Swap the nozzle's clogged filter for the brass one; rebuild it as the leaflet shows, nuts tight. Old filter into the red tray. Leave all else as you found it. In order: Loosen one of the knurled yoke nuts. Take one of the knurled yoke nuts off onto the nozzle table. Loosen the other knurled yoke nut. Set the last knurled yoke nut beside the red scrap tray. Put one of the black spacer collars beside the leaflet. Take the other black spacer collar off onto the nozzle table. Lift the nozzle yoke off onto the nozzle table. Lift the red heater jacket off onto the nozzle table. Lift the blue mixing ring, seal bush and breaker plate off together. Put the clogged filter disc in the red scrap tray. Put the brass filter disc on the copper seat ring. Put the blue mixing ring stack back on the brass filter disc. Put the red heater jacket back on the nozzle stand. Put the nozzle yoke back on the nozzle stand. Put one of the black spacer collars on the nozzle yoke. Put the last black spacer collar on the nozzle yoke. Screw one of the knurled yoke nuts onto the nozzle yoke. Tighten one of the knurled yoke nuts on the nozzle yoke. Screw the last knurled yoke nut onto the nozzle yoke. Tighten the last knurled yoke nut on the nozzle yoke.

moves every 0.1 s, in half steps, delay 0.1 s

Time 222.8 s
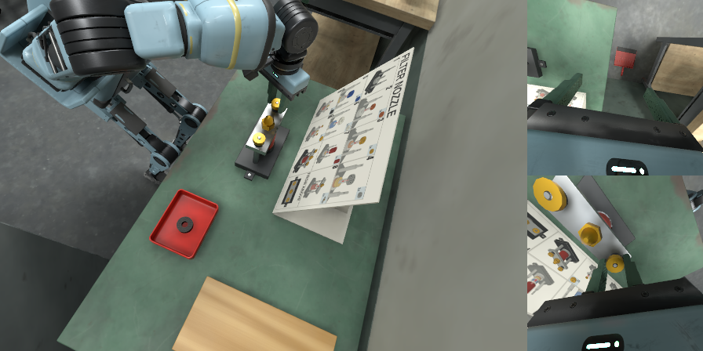C564 R520632366501600500434501575029e448569335 L533617438501600500543500590110e518584511

R499502502500406500506e517554460
R501500498500392500500e520564460
R502500497500392500500
R501500498500392500500
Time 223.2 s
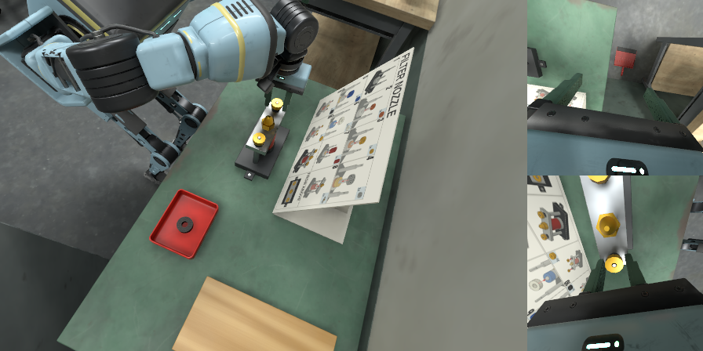C564 R519633366500600500400500510035e451580328 L533616438501600500543500590110e518583511

R500500500500392500500
R498500499498392499500
R501500498500394497500
R500500500500392500500
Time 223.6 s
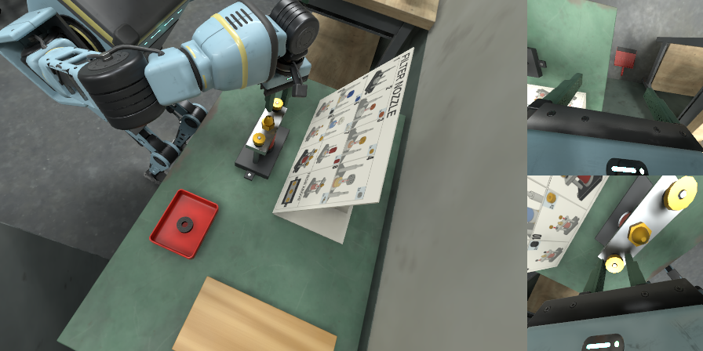C564 R519633366500600500432501427035e453585326 L533617438501600500543500590110e518583511

R500500500500392500500
R500500500500394500500
R498500499500396500500e500506497
R500500500500394500500
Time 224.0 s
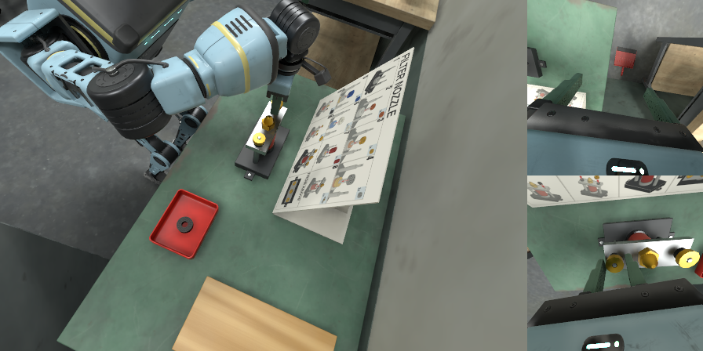C564 R519633366499600500506500400035e454588325 L533617438501600500543500590110e518584511

R500498500498394499500e503506500
R500500500500392500500
R500500500500392500500
R501500498501394498500
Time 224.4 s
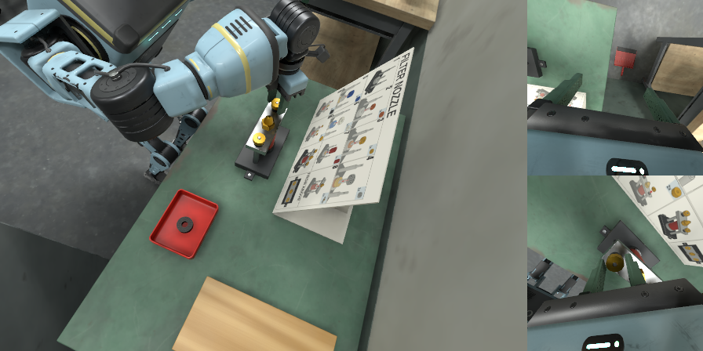C564 R519633366499600500569500428035e455591325 L533616438501600500543500590110e518583511

R500500500500392500500e500508497
R500500500500390500500
R502500501500390500500
R501500498500392500500
